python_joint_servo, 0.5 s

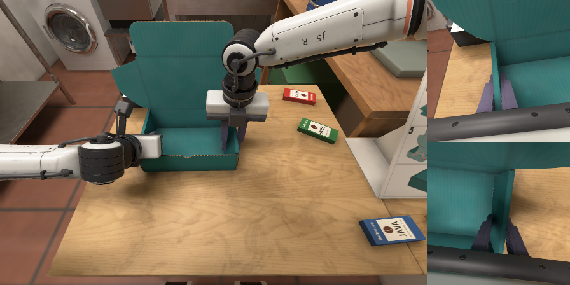R joints 112 12 -124 90 -66 62 -113, 469 -47 35, 1 1 -100, -3 -100 -1, 26. L joints 75 50 -102 128 17 -76 94, 513 185 22, 76 1 -65, 1 -100 -1, 9. Torso joints 294. Base. Head 0 52. Camera 143 0 457, 62 0 -78, 0 -100 0
right.servo_j([1.954, 0.208, -2.170, 1.568, -1.146, 1.078, -1.976])
right.gripper.move(0.026)
left.servo_j([1.312, 0.876, -1.782, 2.232, 0.294, -1.330, 1.640])
left.gripper.move(0.009)
torso.move(0.294)
base.move(0.000, 0.000, 0.000)
head.move(0.001, 0.902)

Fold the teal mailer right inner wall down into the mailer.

right.servo_j([1.932, 0.244, -2.181, 1.586, -1.160, 1.047, -1.979])
right.gripper.move(0.015)
left.servo_j([1.307, 0.878, -1.786, 2.239, 0.263, -1.329, 1.647])
left.gripper.move(0.008)
torso.move(0.293)
